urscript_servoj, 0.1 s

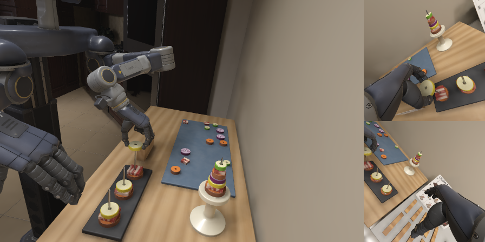R joints 76 82 -42 82 90 -102 -24, 442 -433 273, 0 1 -100, 88 48 0, 96, tips 15 -12 123, 21 106 124, 4 106 125, -13 107 122, -28 104 102. L joints -4 104 -96 98 71 -101 118, 413 -58 146, 0 0 -100, -95 -32 0, 41, tips 15 -17 125, 23 -73 125, 6 -73 125, -10 -42 56, -22 -42 51. Torso joints 583. Base. Camera 717 -625 542, -24 88 -42, 94 32 12
servoj([1.3206, 1.4248, -0.7354, 1.4360, 1.5770, -1.7875, -0.4141]) # right
rq_move(0) # right
set_thumb([0.015, -0.012, 0.123]) # right
set_index([0.021, 0.106, 0.124]) # right
set_middle([0.004, 0.106, 0.125]) # right
set_ring([-0.013, 0.107, 0.122]) # right
set_little([-0.028, 0.104, 0.102]) # right
servoj([-0.0686, 1.8133, -1.6700, 1.7125, 1.2316, -1.7622, 2.0643]) # left
rq_move(146) # left
set_thumb([0.015, -0.017, 0.125]) # left
set_index([0.023, -0.073, 0.125]) # left
set_middle([0.006, -0.073, 0.125]) # left
set_ring([-0.010, -0.042, 0.056]) # left
set_little([-0.022, -0.042, 0.051]) # left
set_torso([0.583])
set_base([0.000, 0.000, 0.0000])

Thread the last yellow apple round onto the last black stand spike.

servoj([-0.0709, 1.7847, -1.6946, 1.7147, 1.2028, -1.7460, 2.0786]) # left
rq_move(186) # left
set_thumb([0.016, -0.028, 0.123]) # left
set_index([0.024, -0.068, 0.125]) # left
set_middle([0.007, -0.068, 0.124]) # left
set_ring([-0.011, -0.042, 0.057]) # left
set_little([-0.021, -0.041, 0.052]) # left
